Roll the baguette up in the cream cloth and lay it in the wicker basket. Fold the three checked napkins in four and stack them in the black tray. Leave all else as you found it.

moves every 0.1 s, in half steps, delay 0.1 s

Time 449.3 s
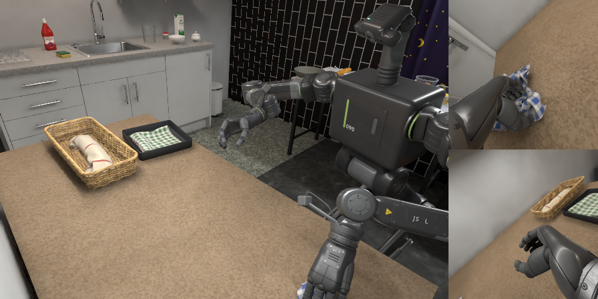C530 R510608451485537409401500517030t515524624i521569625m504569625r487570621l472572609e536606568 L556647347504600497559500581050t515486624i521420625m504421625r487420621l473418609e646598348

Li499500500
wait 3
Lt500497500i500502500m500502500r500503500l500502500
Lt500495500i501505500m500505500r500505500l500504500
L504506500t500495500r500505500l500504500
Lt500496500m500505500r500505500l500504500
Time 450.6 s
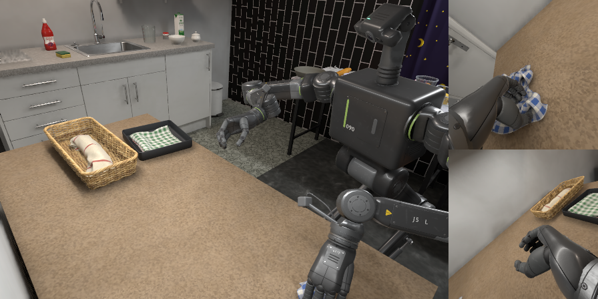C530 R510608451485537408401500517030t515524624i521569625m504569625r487570621l472572609e536606568 L556647347503600496559501581037t515478624i521423625m504429625r487431621l473427609e646599348

Lm500506500r500505500l500505500
Lt499496500i500499500m500506500r500505500l500505500
Lt499496500m500506499r500505500l500505500
Lt500496500m500507499r500505500l500505500
Lt500496500r500505500l500505500
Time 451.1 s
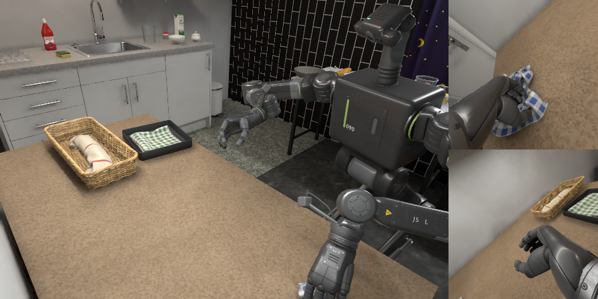C530 R510608451485537408401500517030t515524624i521569625m504569625r487570621l472572609e536606568 L556647347503600496559501581028t515473624i521424625m503434626r487439622l473434609e646599348

L504504502t500496500m501501499r500505500l500505500
Lt500496500r500505500l500505500
L504506502t500495500r500505500l500506500
Lt500495500r500506500l500506500
Lt500495500m500500501r500506500l500506500
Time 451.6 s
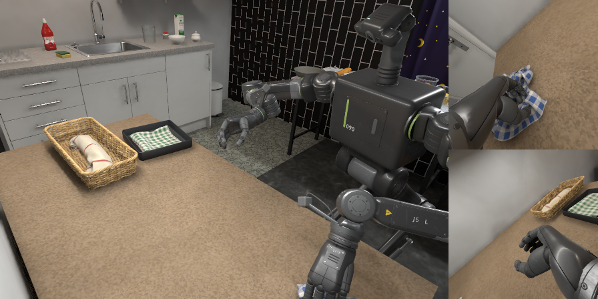C530 R509609451485537409401500517030t515524624i521569625m504569625r487570621l472572609e536606568 L556647347504600497559501581023t515468625i521424625m504435625r487446622l472443609e646599348

Lt500495499r500505499l500506500
Lt500494499
hold
Lt499496500
Lt499496500
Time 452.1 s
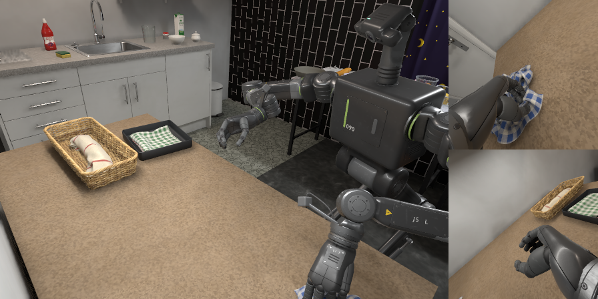C530 R510608451485537408401500517030t515524624i521569625m504569625r487570621l472572609e536606568 L556647347503600497559501581017t516461624i521424625m504435626r487452622l472450610e646599348

Lt499496500
L504504502t500494500
Lt500495500
L504506502t500495499m500500499
Lt500495498i500503500m500503499r501484500l500487500
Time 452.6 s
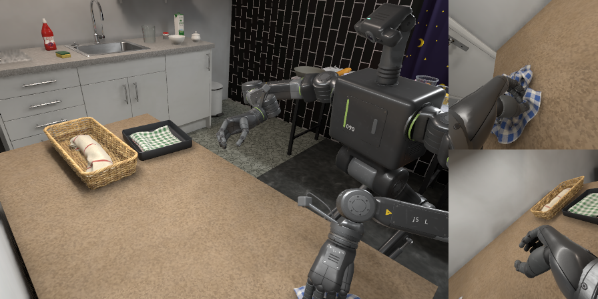C530 R510608451485537408401500517030t515524624i521569625m504569625r487570621l472572609e536606568 L556647347504600497559501581013t515457625i521424625m504435626r487452622l472451609e646599348

Lt501488496i500507500m500507499r501486500l500485500
Lt501484494i500510499m500508498
Lr500497500
Lt501487495
L504506505
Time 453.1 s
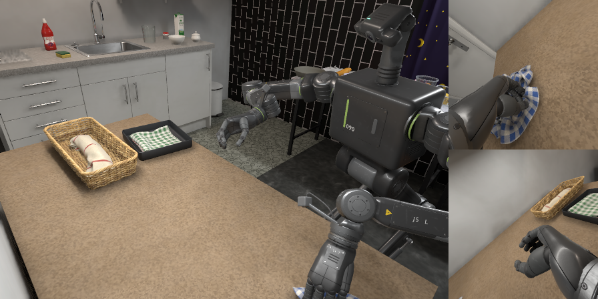C530 R509608451485537408401500517030t515524624i521569625m504569625r487570621l472572609e536606568 L556647347503600497559501581004t516452624i521429625m504435626r488438622l472436610e646599348

hold
hold
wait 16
L502496501500500500500
L503494504
L503484504
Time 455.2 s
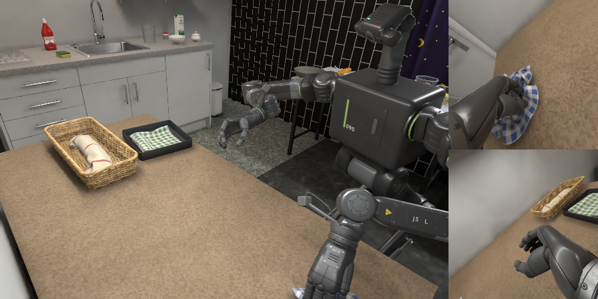C530 R510609451485537409401500517030t515524624i521569625m504569625r487570621l472572609e536606568 L556647347503600496559501581001t516449623i521431625m503436626r488438621l472436610e646599348

L503476504
L501468503
L499466502501498503500
L497464501
L499466502499498502500
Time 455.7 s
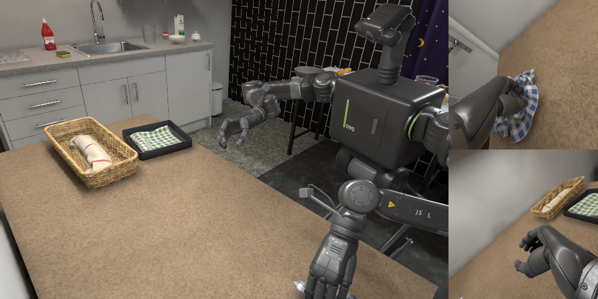C530 R510608451485537408401500517030t515524624i521569625m504569625r487570621l472572609e536606568 L556641347502600497558501581000t517448623i521431625m504438625r488438621l472436610e646597348

L499470502
L499474502499500502500
L499480502499500502500
L502486501
L502492501
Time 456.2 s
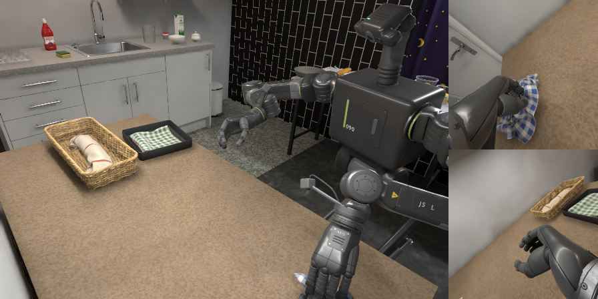C530 R510608451485537409401500517030t515524624i521569625m504569625r487570621l472572609e536606568 L555635348501600496558502582000t517448623i521431625m504438625r488438621l472436610e645595348

hold
hold
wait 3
L498486504
L494472504499498502500
L489454508498498504500
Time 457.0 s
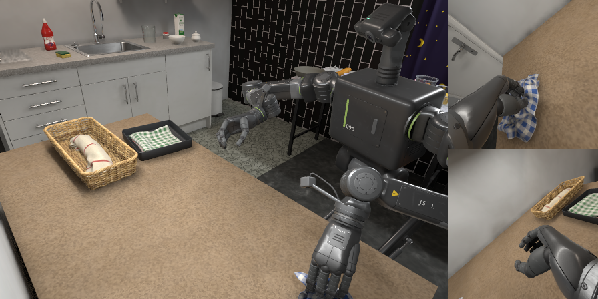C530 R510608451485537409401500517030t515524624i521569625m504569625r487570621l472572609e536606568 L555633348501600496558503582000t517448623i521431625m504438625r488438621l472436610e645595348

L486444509497498505500
L485434512495498504500e477474502
L482430513495498504500
L480428517497498505500
L480428517497498505500
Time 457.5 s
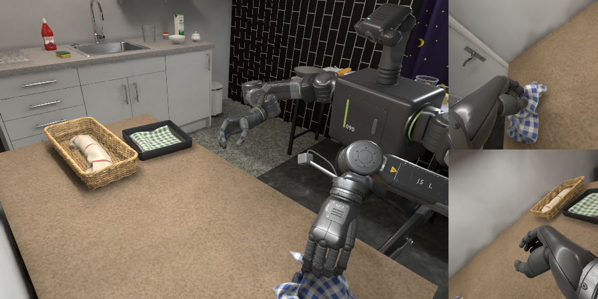C530 R510608451485537409401500517030t515524624i521569625m504569625r487570621l472572609e536606568 L551619350498600493556507583000t517448623i521431625m504438625r488438621l472436610e640590348

L483430520497498505500
L483432520495496504500
L482432522497496505500
L481430524497498505500e468466510
L482432527497498505500
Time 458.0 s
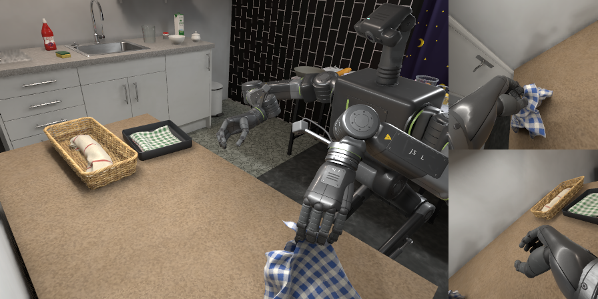C530 R509608451485537409401500517030t515524624i521569625m504569625r487570621l472572609e536606568 L546602355493599491553511584000t517448623i521431625m504438625r488438621l472436610e632584350

L482430527495496504500
L478432529495496504500
L478432529496498507500
L477434531496498507500e467458521
L479436532496498507500e476444521
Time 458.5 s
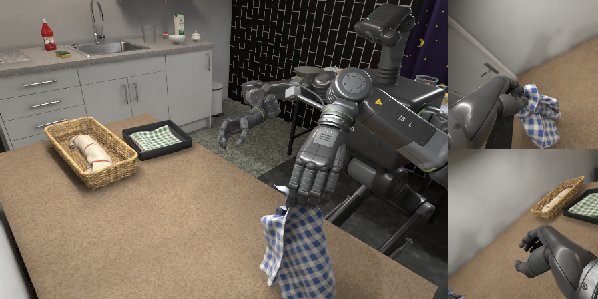C530 R509608451485537408401500517030t515524624i521569625m504569625r487570621l472572609e536606568 L540586361489599488551516585000t517448623i521431625m504438625r488438621l472436610e623576354

L478436534495496504500e477428527
L477440536497496505500e479436528
Re500502500 L475442536497498505500e479436532
L475444536497498505500e475444535
L474446538497498505500e471448539
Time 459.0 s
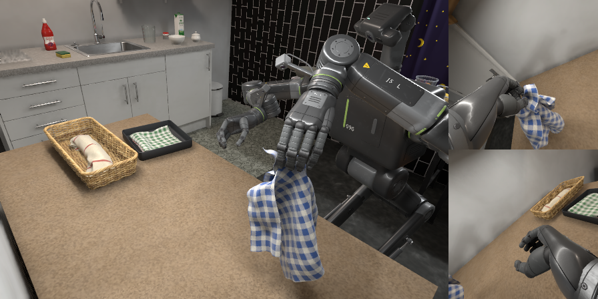C530 R509609451485537408401500517030t515524624i521569625m504569625r487570621l472572609e536605568 L533571369485598484548521585000t517448623i521431625m504438625r488438621l472436610e617561361

L472448542497498505500e475450541
L471450544497498505500e472450546
L470450545497498505500
L471450548498496508500
L471454548
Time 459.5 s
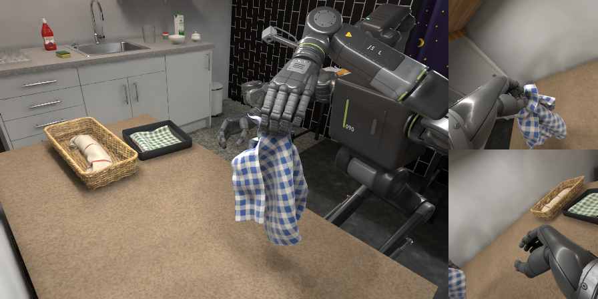C530 R509608452485537408401500517030t515524624i521569625m504569625r487570621l472572609e536606568 L525559380482597482545524586000t517448623i521431625m504438625r488438621l472436610e610548371

L473460544497498505500
L475468539497498505500
L483476529
L488482519
L496490507
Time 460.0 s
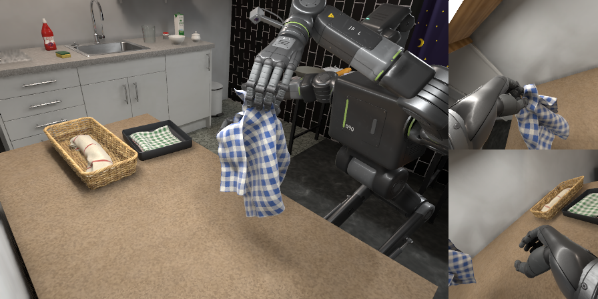C530 R509609452485537408401500517030t515524624i521569625m504569625r487570621l472572609e536606568 L519551390478596480543527586000t517448623i521431625m504438625r488438621l472436610e603544382

hold
hold
hold
hold
hold
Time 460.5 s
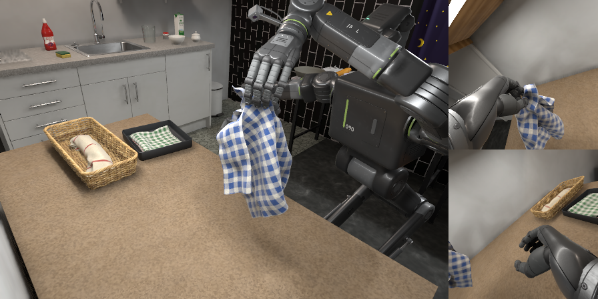C530 R509609452485537408401500517030t515524624i521569625m504569625r487570621l472572609e536606568 L518550390478596480543527586000t517448623i521431625m504438625r488438621l472436610e602543383

hold
hold
L504500497
hold
hold
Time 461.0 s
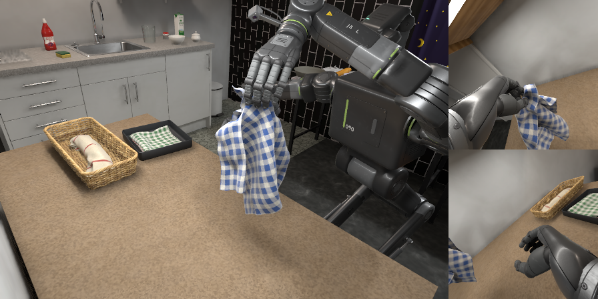C530 R509609452485537408401500517030t515524624i521569625m504569625r487570621l472572609e536606568 L518551390478596480543527586000t517448623i521431625m504438625r488438621l472436610e602543383

hold
hold
hold
hold
hold
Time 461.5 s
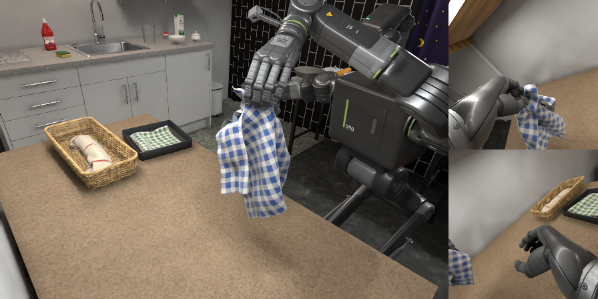C530 R509609452485537408401500517030t515524624i521569625m504569625r487570621l472572609e536606568 L518551390478596480543527586000t517448623i521431625m504438625r488438621l472436610e602543383

hold
hold
hold
hold
hold
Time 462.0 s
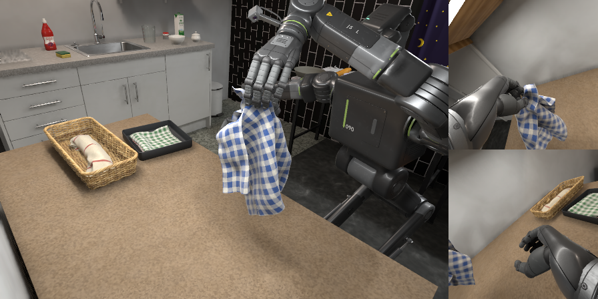C530 R509609452485537408401500517030t515524624i521569625m504569625r487570621l472572609e536606568 L518551390478596480543527586000t517448623i521431625m504438625r488438621l472436610e602543383

hold
hold
hold
hold
hold
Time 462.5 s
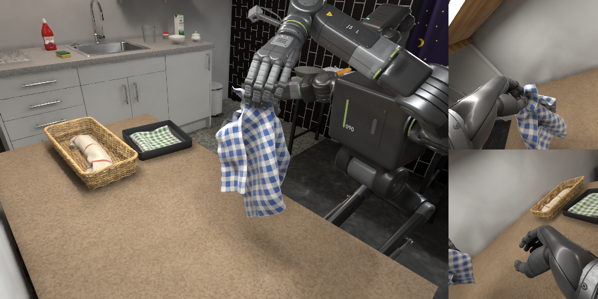C530 R509609452485537408401500517030t515524624i521569625m504569625r487570621l472572609e536606568 L518551390478596480543527586000t517448623i521431625m504438625r488438621l472436610e602543383

hold
hold
hold
hold
hold
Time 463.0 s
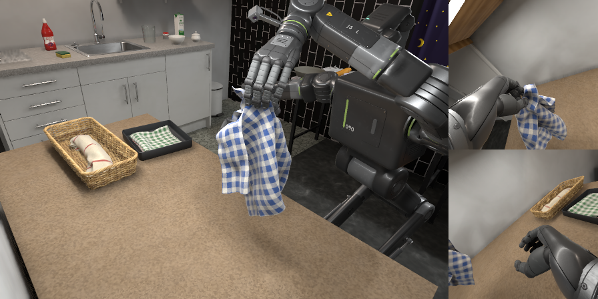C530 R509609452485537408401500517030t515524624i521569625m504569625r487570621l472572609e536606568 L518551390478596480543527586000t517448623i521431625m504438625r488438621l472436610e602543383

hold
hold
hold
hold
hold
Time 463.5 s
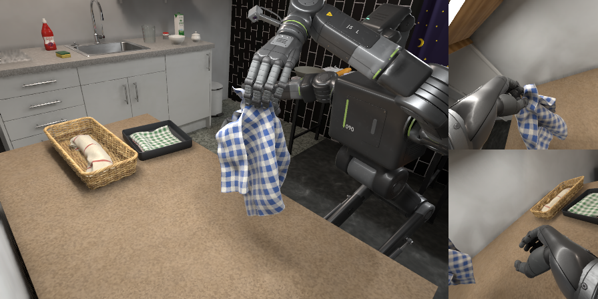C530 R509609452485537408401500517030t515524624i521569625m504569625r487570621l472572609e536606568 L518551390478596480543527586000t517448623i521431625m504438625r488438621l472436610e602543383

hold
hold
hold
hold
hold
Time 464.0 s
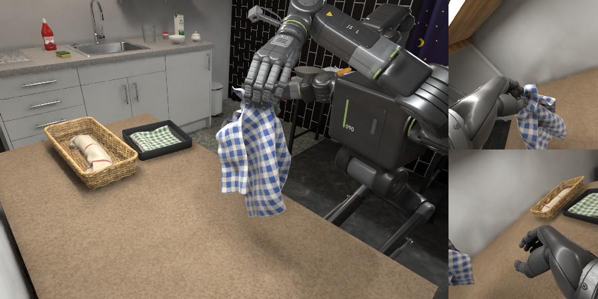C530 R509609452485537408401500517030t515524624i521569625m504569625r487570621l472572609e536606568 L518551390478596480543527586000t517448623i521431625m504438625r488438621l472436610e602543383

hold
hold
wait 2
R504496493497498501500t500501500i500499500m500499500r500499500l500499500 L504494500
R505496487493498501500 L504490502500502500500
R505494478486496502500 L501484503500504500500
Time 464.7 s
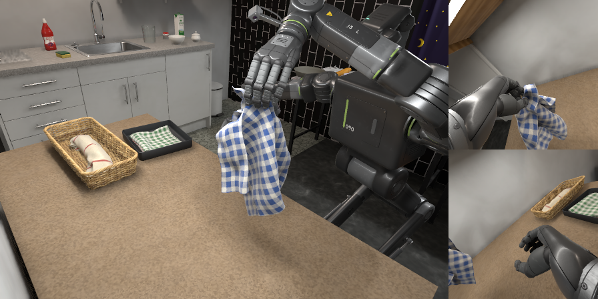C530 R510608451485536408401500516029t515525624i521569625m504569625r487569621l472571609e536606568 L518550390478596480543527586000t517448623i521431625m504438625r488438621l472436610e602543383

R505494473483496503500 L501480503500506500500
R505492469480494503500 L500478504500506500500
R507492465479492502500 L500476504499508502500
R508494463477492502500 L500476504499508502500
R508494463477494502500e510554471 L500476504500506500500
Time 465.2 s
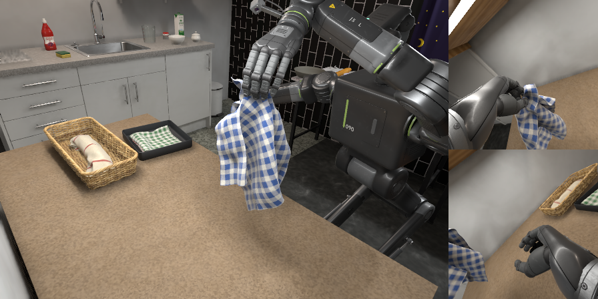C530 R510607444490521403401501511028t515525624i521568625m504568625r487569621l472571609e536612564 L517546391477596481547528584000t517448623i521431625m504438625r488438621l472436610e602542385

R506494462478494504500e516566465 L500478504500506500500
R506496462478494504500e522572462 L499478506500508500500
R505496460478494504500e526574457 L498476504500508500500
R508496459477494502500e532574451 L500476504500506500500
R506496458477494502500e536574447 L500476504499506502500
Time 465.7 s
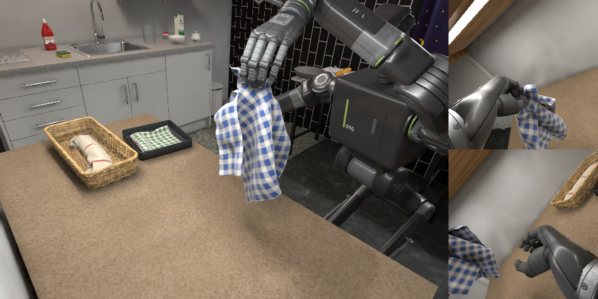C530 R511605434495502400400500505028t515525624i521568625m504568625r487569621l472571609e540627555 L516541393477596483552527581000t517448623i521431625m504438625r488438621l472436610e602539387

R507498456478494500500e541574442 L499476506499508502500
R507498456478494500500e545572438 L500476504502508501500
R507498456478494500500e550568433 L500478504502506501500
R507498456477494502500e554566429 L500478504500506500500
R506498454475494501500e560560423 L499476506499506502500
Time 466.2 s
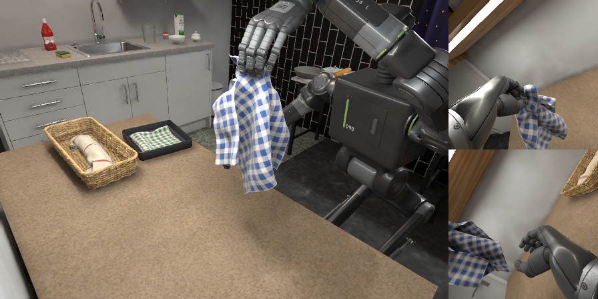C530 R513604423500483401400500499028t515525624i521568625m504568625r487569621l472571609e550644541 L515536394475596485556527578000t517448623i521431625m504438625r488438621l472436610e602537389

R506498454476494499500e564552418 L499476506500508500500
R506498454478494500500e565544417 L499476506500508500500
R506500458480496499500e557532424 L500478504500506500500
R505500464482496500500 L500482504499504502500
R505498473487498500500 L500486504499504502500
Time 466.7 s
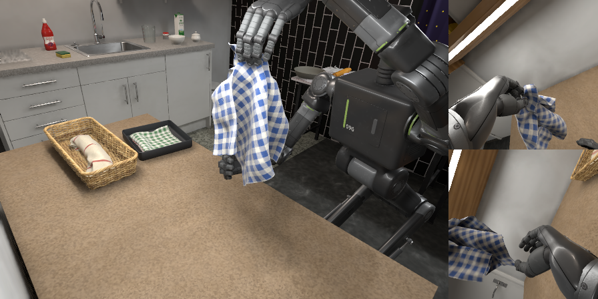C530 R514604412505465407400500495028t515525624i521568625m504568625r487569621l472571609e565656522 L515531395475596486561527575000t517448623i521431625m504438625r488438621l472436610e602535392

R505498482491498500500 L500490504
hold
R501498498
hold
hold
hold
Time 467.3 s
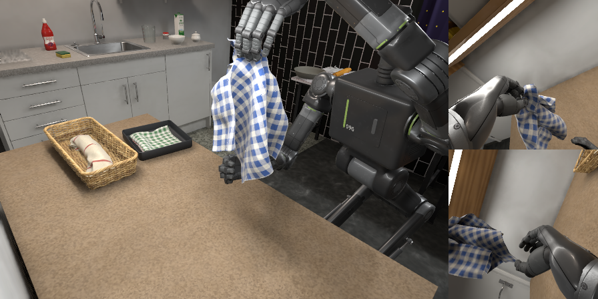C530 R514604409506460409400500493028t515525624i521568625m504568625r487569621l472571609e570658515 L514529396474595486562528573000t517448623i521431625m504438625r488438621l472436610e602534393

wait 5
L503496504
hold
hold
hold
hold
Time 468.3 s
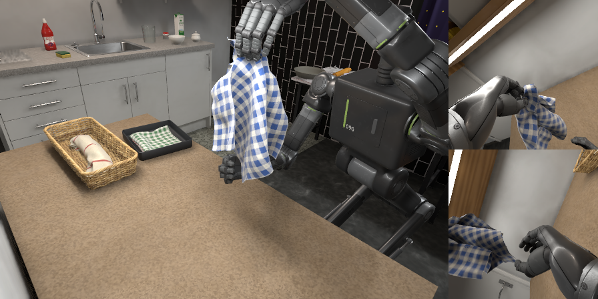C530 R514604409506460409400500493028t515525624i521568625m504568625r487569621l472571609e570658515 L514529396474595486562528573000t517448623i521431625m504438625r488438621l472436610e602534393

hold
hold
R502496496
R503496490
R504494484
R504494479
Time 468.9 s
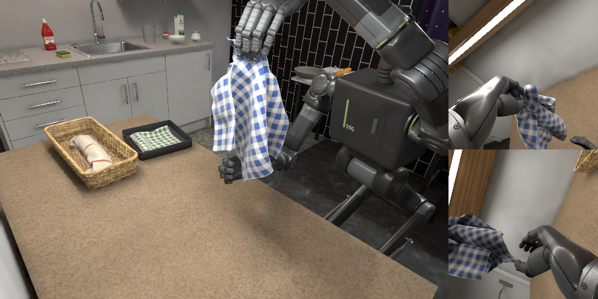C530 R514604408506460409400500493028t515525624i521568625m504568625r487569621l472571609e570658514 L514529396474595486562528573000t517448623i521431625m504438625r488438621l472436610e602534393

R504492475
R503492472
R503490472
R504490475
R504490475 L502498501
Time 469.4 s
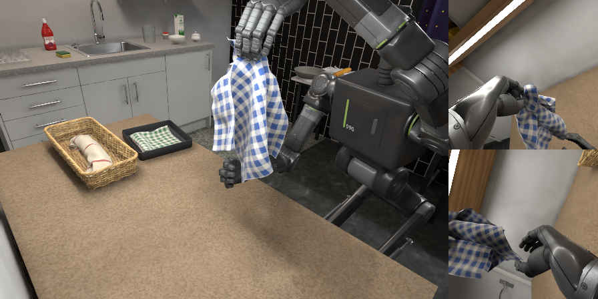C530 R514602402506460409400500493028t515525624i521568625m504568625r487569621l472571609e570657508 L514529396474595486562528573000t517448623i521431625m504438625r488438621l472436610e602534393

R504488475
R503488477
R502488483e492492485
R502490487e488492492
R502492492e489494495
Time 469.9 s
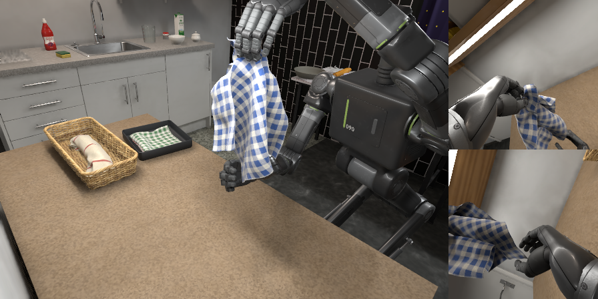C530 R515600396506460409400500493028t515525624i521568625m504568625r487569621l472571609e570655502 L514529396474595486562528573000t517448623i521431625m504438625r488438621l472436610e602534393

Re495496497
hold
hold
hold
Rt500502500i500497500m500497500r500498500l500497500
Rt500504500i500495500m500495500r500495500l500495500
